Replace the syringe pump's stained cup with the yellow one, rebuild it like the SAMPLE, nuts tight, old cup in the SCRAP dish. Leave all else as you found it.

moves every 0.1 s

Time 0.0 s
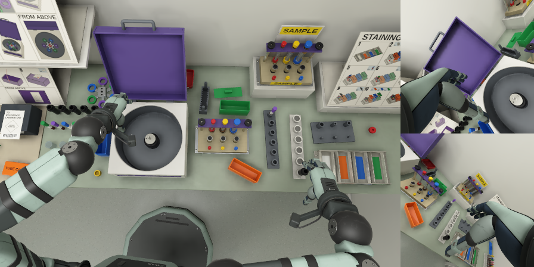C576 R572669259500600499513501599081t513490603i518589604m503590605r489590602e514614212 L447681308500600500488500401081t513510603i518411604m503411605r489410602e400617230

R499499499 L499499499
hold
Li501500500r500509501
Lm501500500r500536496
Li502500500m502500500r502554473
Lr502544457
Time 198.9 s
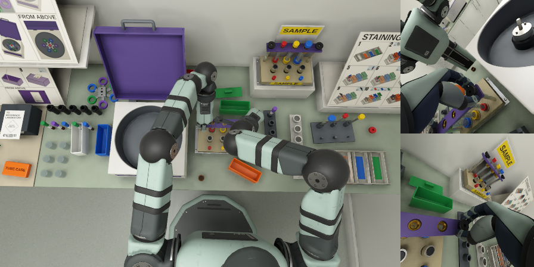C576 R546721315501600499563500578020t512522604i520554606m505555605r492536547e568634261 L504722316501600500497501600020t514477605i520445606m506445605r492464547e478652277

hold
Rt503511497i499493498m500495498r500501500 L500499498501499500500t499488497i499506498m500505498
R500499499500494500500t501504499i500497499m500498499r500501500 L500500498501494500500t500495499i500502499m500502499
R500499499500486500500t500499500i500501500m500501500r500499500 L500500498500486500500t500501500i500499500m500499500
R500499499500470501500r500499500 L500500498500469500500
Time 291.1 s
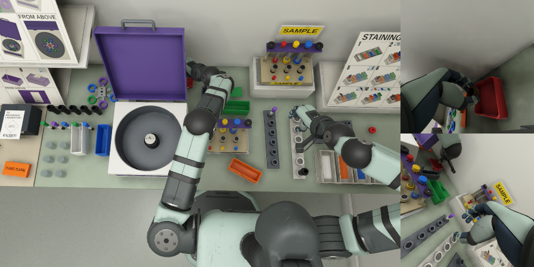C576 R580699308499600500476500597033t513517605i520562606m505562606r492534555e638631244 L486741374464593502548521415017t513477604i520447605m505448605r492464547e502664295

L494517497
L496519499
L498517499
L498514499
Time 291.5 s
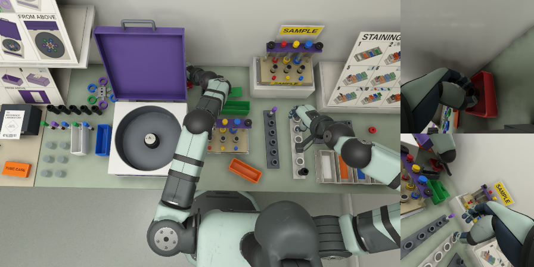C576 R580699309499600500476500597033t513517605i520562606m505562606r492534555e638631244 L485749374464593502548520415017t513477604i520447605m505448605r492464547e502669296

L498507499
hold
L499499498
hold
Lt501491498i499504499m500504499
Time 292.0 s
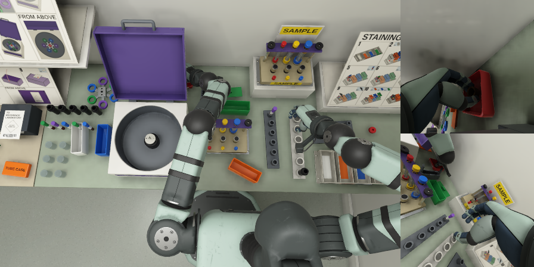C576 R580699308499600500476500597033t513517605i520562606m505562606r492534555e638631244 L484750374464593502548521415017t513477604i520447605m505448605r492464547e502671297

Lt500497500i500501500m500501500
Lt500501500i500499500m500499500
hold
Lt500501500i500499500
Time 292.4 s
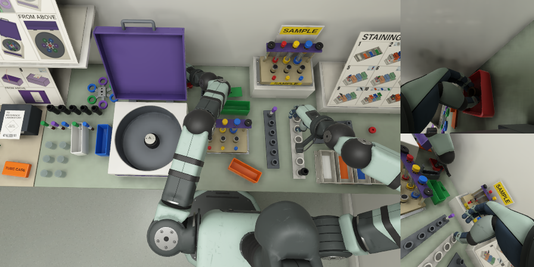C576 R580699309499600500476500597033t513517605i520562606m505562606r492534555e638631244 L484750374464593502548521415020t513479605i520446605m506447606r492464547e502671297

Li500499500m500499500
Lt500503500i500497500m500497500
Lt500504500i500494500m500493500r500501502
Lr500502505
